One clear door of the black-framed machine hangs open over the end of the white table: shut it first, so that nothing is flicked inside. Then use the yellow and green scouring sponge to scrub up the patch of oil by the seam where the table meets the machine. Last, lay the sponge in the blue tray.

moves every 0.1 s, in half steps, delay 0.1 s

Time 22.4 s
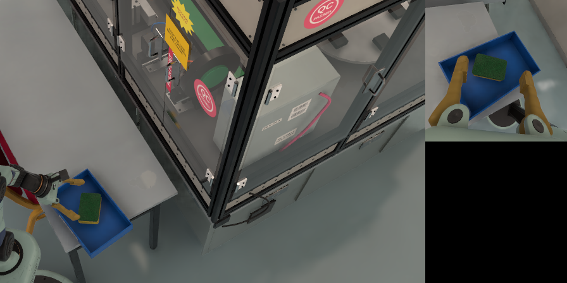C562 R448960429572569498497500400100e401877402

hold
hold
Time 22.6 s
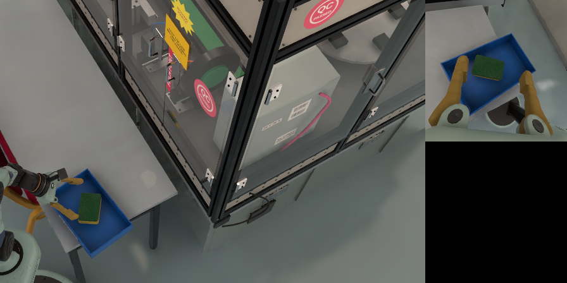C562 R447957429572569498497500400100e400876399

hold
hold
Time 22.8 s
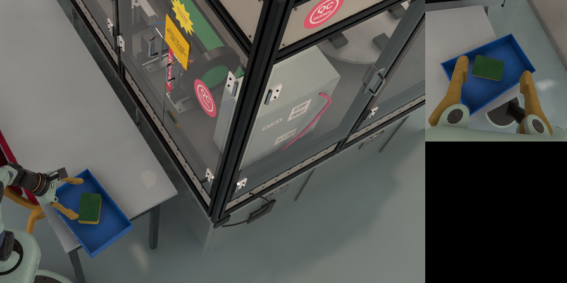C562 R447957429572569497497500400100e400876399

hold
hold
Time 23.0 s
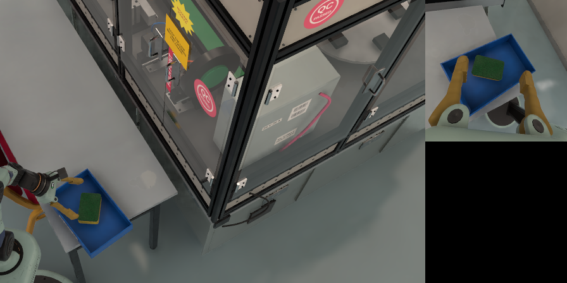C562 R447957429572569497497500400100e400876399

hold
hold
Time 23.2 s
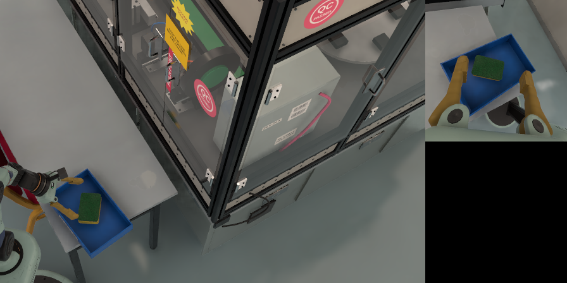C562 R447957429572569497497500400100e400876399

hold
hold
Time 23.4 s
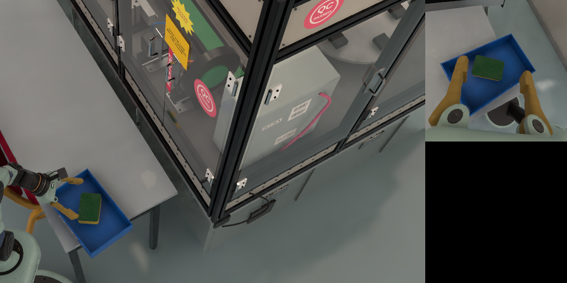C562 R447957429572569497497500400100e400876399

hold
hold
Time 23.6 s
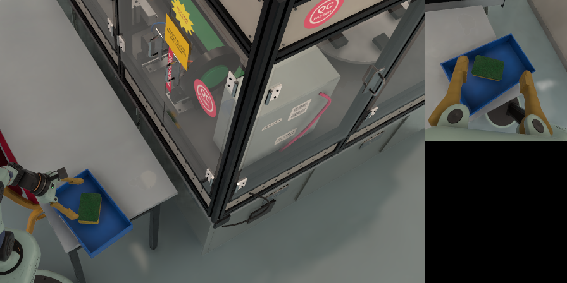C562 R447957429572569497497500400100e400876399

hold
hold
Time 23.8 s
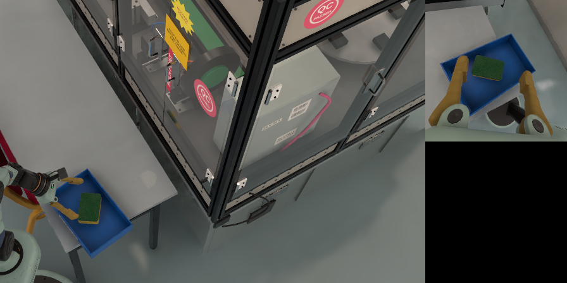C562 R447957429572569497497500400100e400876399

hold
hold
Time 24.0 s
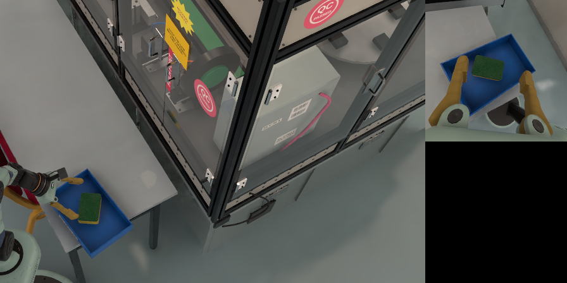C562 R447957429572569497497500400100e400876399

done
